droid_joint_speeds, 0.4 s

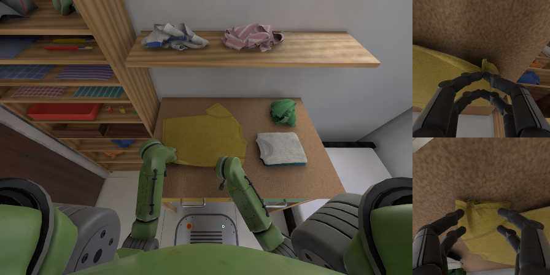R joints -30 -39 42 104 125 116 101, 368 -112 826, 32 -14 -94, 39 92 0, 60, tips 18 -38 147, 18 38 147, -18 38 147, -18 -38 146. L joints -5 -26 26 119 34 -117 -40, 428 188 873, 41 5 -91, -12 99 0, 0, tips 18 9 145, 18 -6 143, -18 -5 143, -18 5 143. Torso joints 718. Base. Head 0 57. Camera 101 0 1551, 54 0 -84, 0 -100 0

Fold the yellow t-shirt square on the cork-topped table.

[0.00, 0.01, -0.03, -0.01, 0.02, -0.04, 0.03, 0.56, 0.000, 0.009, 0.000, 0.000, -0.008, 0.000, 0.000, -0.008, -0.003, 0.000, 0.008, 0.000, 0.00, 0.00, 0.00, 0.00, 0.00, 0.00, 0.00, 1.00, 0.000, 0.000, 0.000, 0.000, 0.000, 0.000, 0.000, 0.000, 0.000, 0.000, 0.000, 0.000, 0.000, 0.000, 0.000, 0.000, 0.00, 0.00]
